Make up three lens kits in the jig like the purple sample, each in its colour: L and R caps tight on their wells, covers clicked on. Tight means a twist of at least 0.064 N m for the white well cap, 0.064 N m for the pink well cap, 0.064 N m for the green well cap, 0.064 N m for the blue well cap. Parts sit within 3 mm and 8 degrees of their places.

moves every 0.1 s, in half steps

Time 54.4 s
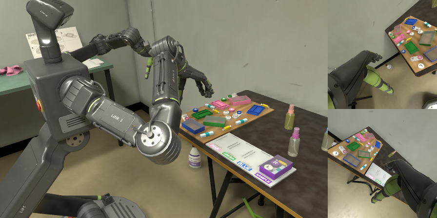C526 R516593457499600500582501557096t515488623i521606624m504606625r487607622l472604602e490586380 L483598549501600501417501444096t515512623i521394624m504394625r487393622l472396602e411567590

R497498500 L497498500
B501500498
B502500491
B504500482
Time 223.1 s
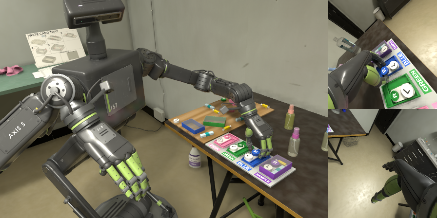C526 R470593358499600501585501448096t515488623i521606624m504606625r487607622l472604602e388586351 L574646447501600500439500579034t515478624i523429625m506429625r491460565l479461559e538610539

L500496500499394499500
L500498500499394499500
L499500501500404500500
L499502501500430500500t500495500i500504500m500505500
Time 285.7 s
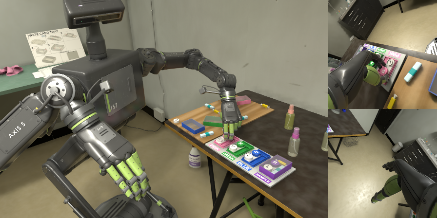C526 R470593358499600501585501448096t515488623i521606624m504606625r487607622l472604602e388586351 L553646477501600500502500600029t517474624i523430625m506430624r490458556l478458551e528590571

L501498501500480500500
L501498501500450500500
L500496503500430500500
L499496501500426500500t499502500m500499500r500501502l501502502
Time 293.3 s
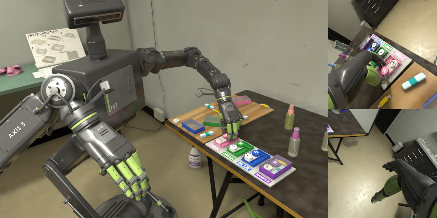C526 R470593358499600501585501448096t515488623i521606624m504606625r487607622l472604602e389586351 L554646478501600501472500596034t515478625i524428626m506429626r490460565l479462558e527588573

L499498501500424500500
L500498500499420499500r500500501
L500498500499412499500
L501498501500406500500
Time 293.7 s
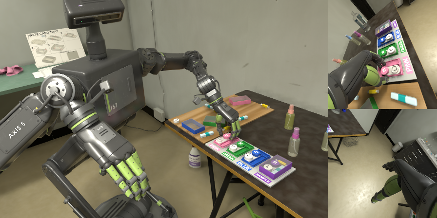C526 R470593358499600501585501448096t515488623i521606624m504606625r487607622l472604602e389586351 L553646478501600500418501557034t515478625i524428626m506429626r490460566l479461559e528592570

L501498501500408500500
L500500500501416499500t500495500i499507500m500506500
L500502500501446499500
Lt500495500i500508500m500506500
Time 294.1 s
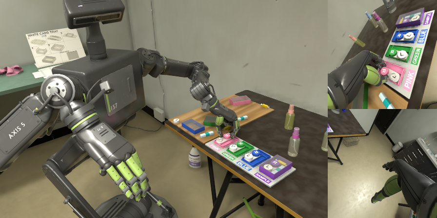C526 R470593358499600501585501448096t515488623i521606624m504606625r487607622l472604602e389586351 L554646478501600499401502511025t515474625i524434626m506434626r490460566l479461559e533603558

L500500503501496501500t500495500i500508499m500506499
Lt500500499i500502499m500506499
Lt500496499i499504499m500502499
Lt501488497i499506498m500503498r500500498l500500499
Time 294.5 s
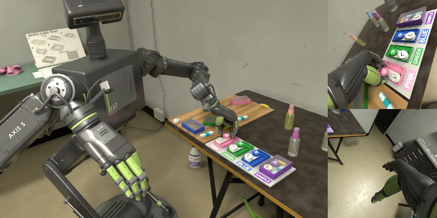C526 R470593358499600501585501448096t515488623i521606624m504606625r487607622l472604602e389586351 L554646478501600500401501510023t515475625i524437626m506437626r490460566l479461559e533604558

Lt501484496i499507498m500504498r500500497l500500497
L499500501500504500500i499507498l501500497
L500500500500530500500t501487497r500500497
L500500500500564500500i499508498m499505498r500500497l501499498
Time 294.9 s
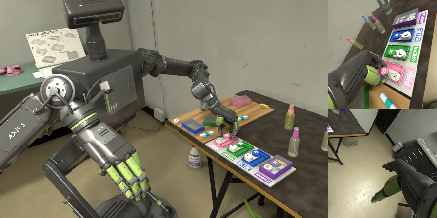C526 R470593358499600501585501448096t515488623i521606624m504606625r487607622l472604602e388586351 L554646478501600500403501525021t515473624i524436626m507437625r490460562l479461556e532602560

L500500503500590500500t501486497m499506498l500500498
L500500503500604500500t501484496i498510497m500507497r500500497l500500498e471430567
L501498501499600501500t501482495i498511497l500500498
L500498500499586501500r500499497l500499498
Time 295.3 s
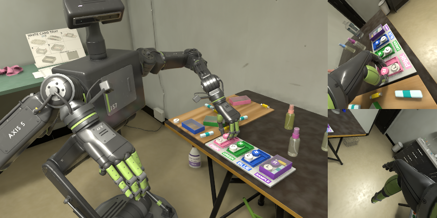C526 R470593358499600501585501448096t515488623i521606624m504606625r487607622l472604602e388586351 L553646478501600501437500578021t515473624i524436626m507437625r490460560l479460554e527590572

L501498499497578500500l500499498
L500500500497576500500t502483495r500499498l500499498
L501500501499576501500
L500498500500560500500
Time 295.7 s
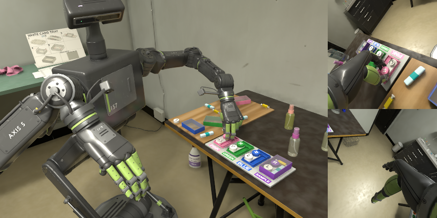C526 R470593358499600501585501448096t515488623i521606624m504606625r487607622l472604602e388586351 L554646477501600500494500600021t517472624i523434627m507438625r490459557l478459551e528588572

L497498500500532500500r500499499l500499499
hold
Lt499484496m499504499r499498499
hold
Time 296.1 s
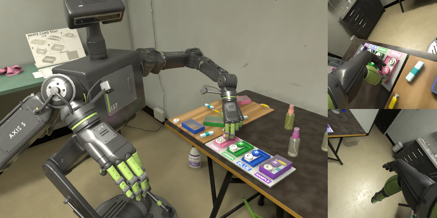C526 R470593358499600501585501448096t515488623i521606624m504606625r487607622l472604602e389586351 L554646477501600499502501600020t517471624i523434627m507439624r490458556l478458551e529589571

hold
Lt500492498i500507498m500502499
Lt501500500i500501500m501500500r501501500
Lt501503500i500498500m501497500
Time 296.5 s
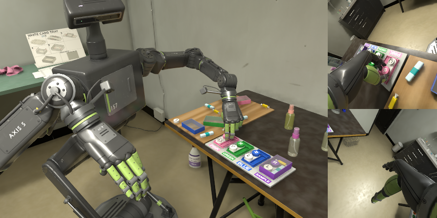C526 R470593358499600501585501448096t515488623i521606624m504606625r487607622l472604602e389586351 L554646477501600499502501600021t516472624i524433627m506439625r490457556l478458551e529589571

Lt501504500i499496500m500496500
L496500501t500506500i499492499m500491500r500501502l500501501
Lt499505500i500495499m500491500r500501504l501502505
Lt498501500i501499499m500494501l500501504
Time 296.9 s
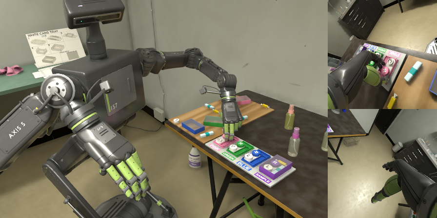C526 R470593358499600501585501448096t515488623i521606624m504606625r487607622l472604602e389586351 L553646478501600500502500600035t516478624i523426626m507430625r491459559l478460553e529589571

Lr500501506l501502504
L500498500500484500500t499499500i500502500l500501504
L500496497500458500500r499500504l501501504
L500498497500436500500i500501500r499500502
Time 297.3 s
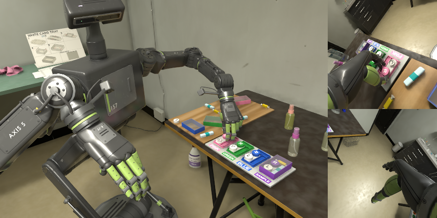C526 R470593358499600501585501448096t515488623i521606624m504606625r487607622l472604602e389586351 L554646477501600500482500598034t515477624i523428626m506429626r490460564l479461558e528588572

L499498499500428500500r500500502l500500502
L497498500500426500500l500500501e494520500
L499498501500420500500r500500501
L501498501499414499500
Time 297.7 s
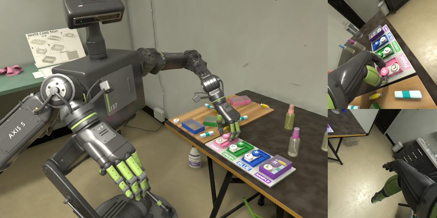C526 R470593358499600501585501448096t515488623i521606624m504606625r487607622l472604602e389586351 L553646477500600500432500573034t515477624i524429626m506429626r490460566l479461559e527592572

L503498500499418499500
L500500500500428500500t500495500i500506500m500505500
L500500500501454499500m500506500
Lt500495500i500507500m500506500
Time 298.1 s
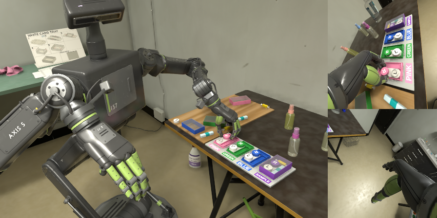C526 R470593358499600501585501448096t515488623i521606624m504606625r487607622l472604602e389586351 L553646477501600499407501538026t515474625i524434626m506433626r490460566l479461559e530600565

Lt500501500i500507500m500506500
Lt500501500i500504500m500506500
Li500501499m500506499
Lt501495499i500504499m500502499
Lt501485497i499508498m500504498r500500498l500500499
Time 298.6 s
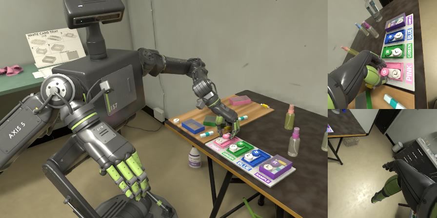C526 R470593358499600501585501448096t515488623i521606624m504606625r487607622l472604602e389586351 L554646477501600500408501538023t515476625i524438626m506438626r490460566l479461559e530600564

Lt502480495i498511497m499507497r500500497l501500497
hold
L500500500500504500500i498511497m499508497r500500497l501499497
L500500500500534500500t502481495r500500497l501499497
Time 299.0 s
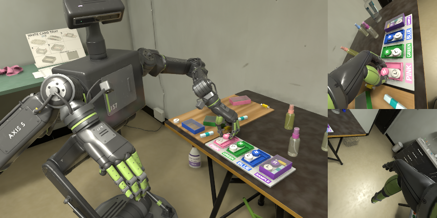C526 R470593358499600501585501448096t515488623i521606624m504606625r487607622l472604602e389586351 L553646477501600500409501542021t515474624i524438626m506439625r490460562l479460556e530600564

L501500501500568500500
L500500503500582503500t502480494i498512496m500509496r500500497l500500498
L500500503500584503500t502477493i498513495l500500498
L500500500499582501500t502476492i497514495m500510495r500499497l500500498
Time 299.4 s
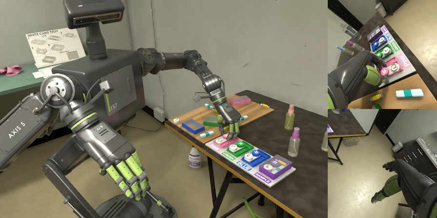C526 R470593358499600501585501448096t515488623i521606624m504606625r487607622l472604602e389586351 L553646477500600501448499585020t516473624i525438626m505439625r490460559l479460553e527592572

L501500499497580500500l500499498
L500500500499576499500t499477493i497516495
L499500499499552499500t497477493i498517494m500509497r500499499
L497500500t494478493m500508497l500499499
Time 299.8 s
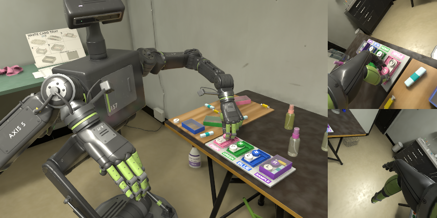C526 R470593358499600501585501448096t515488623i521606624m504606625r487607622l472604602e389586351 L554646477501600499489501599019t520473624i523437627m505441625r490459557l478459552e527590572

hold
L496500501501502501500t493477493r499499499
hold
hold
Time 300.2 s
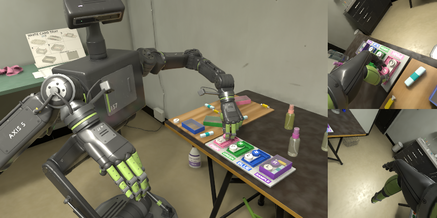C526 R470593358499600501585501448096t515488623i521606624m504606625r487607622l472604602e389586351 L554646477501600500489500599020t518473624i523436627m505441625r490458556l478458551e528590571

hold
Lt496488497i499509497m500504498
Lt501500500i500501500m500501500
Lt500502500i500498500m500498500
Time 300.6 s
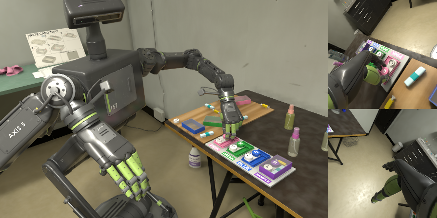C526 R470593358499600501585501448096t515488623i521606624m504606625r487607622l472604602e389586351 L554646477501600500490500599022t519475625i523436627m505440625r490458556l478458551e528590571

L499500501t500504500i500496500m500496500
Lt498506499i500489499m500489499r500501502l500501501
Lt497506500i500490499m501489500r501503503l501503503
Lt497501500i500492499m501493501r500501506l501502505
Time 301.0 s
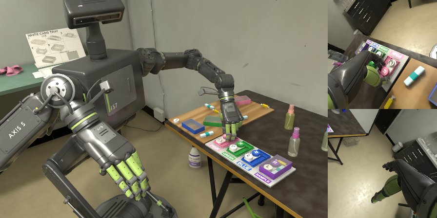C526 R470593358499600501585501448096t515488623i521606624m504606625r487607622l472604602e389586351 L554646477501600500490500600038t517481624i523426626m506429625r490460558l478460553e528591571

Lt498498500i500500499r500500504
L499498501500484500500i501503500r500500504l500500502
L497498503500454500500t499498500m500501500r500500502l500500502
L496496504500432500500r500500502
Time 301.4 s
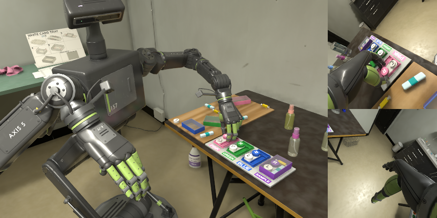C526 R470593358499600501585501448096t515488623i521606624m504606625r487607622l472604602e389586351 L553646477500600500469500595035t515478624i524428625m506429626r490460563l478461557e527590573

L496496501500422500500i500501500r500500502e492522503
L499498501500414500500r500500502l500500502e494554486
L501500501499422499500t500495500i500505500m500506500r500500502l501500502
L503498500499454499500
